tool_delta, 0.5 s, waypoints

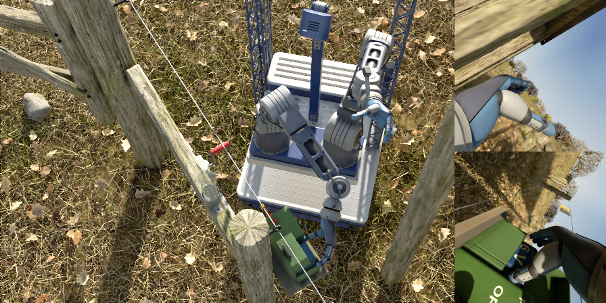R 91 1964 640, -78 44 -45, 51 1 -86, 79, tips 12 -5 104, 18 87 105, 3 86 106, -11 86 103. L 247 1531 844, -54 -45 -71, -82 8 57, 81, tips 13 10 103, 18 -89 104, 3 -89 105, -11 -90 102. Camera 2888, -8 89 45, 100 9 0

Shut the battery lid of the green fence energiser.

R445506442501503502501t500498500i500499500m500499499r500499499 L500500500
